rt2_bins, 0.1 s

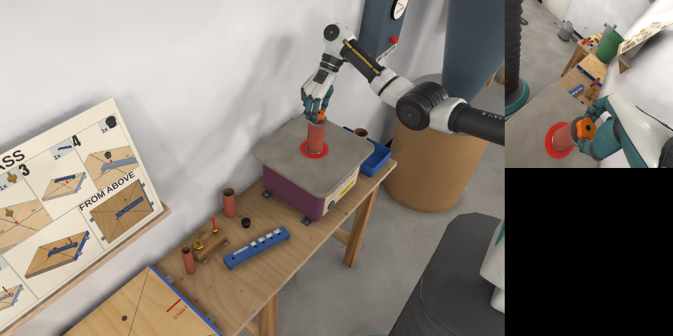R 603 -292 336, 0 0 -100, 9 100 0, 34, tips 15 22 124, 24 70 126, 6 70 125, -10 40 64, -21 40 58. Base. Camera 176 601 1099, 43 -55 -72, -81 -59 -2

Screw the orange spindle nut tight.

0 128 128 128 128 127 111 207 128 128 128 128 127 128 128 127 128 128 128 127 128 128 128 128 128 128
